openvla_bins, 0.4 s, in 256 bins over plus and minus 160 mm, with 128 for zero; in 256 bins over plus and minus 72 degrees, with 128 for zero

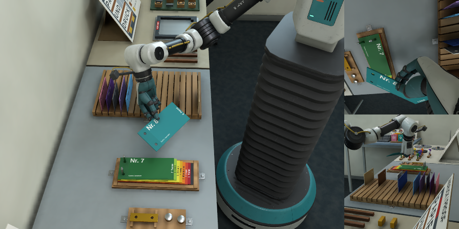R -56 10 1184, 53 82 -20, -30 40 86, 0, tips 15 41 124, 24 54 125, 7 54 125, -10 42 56, -22 42 51. Base. Camera 1853, 0 -68 -74

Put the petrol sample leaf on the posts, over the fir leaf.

105 179 122 109 173 153 0 128 128 128 128 128 128 128 128 128 128 128 128 128 128 128 128 128 128
